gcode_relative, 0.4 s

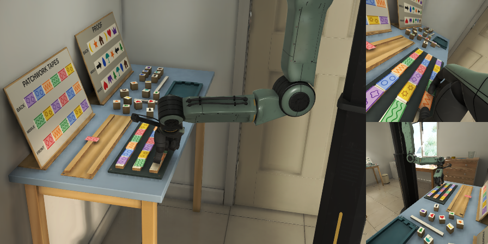R 447 79 819, 17 4 -98, 27 -96 1, 20, tips 22 28 129, 23 83 130, 8 52 84, -13 49 74. Base. Camera -183 1212 1565, 40 -81 -43, -89 -45 3

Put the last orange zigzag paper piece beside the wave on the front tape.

G91 G1 X-0.6 Y0.0 Z-2.6 A0.0 B0.0 C0.0 S18.6
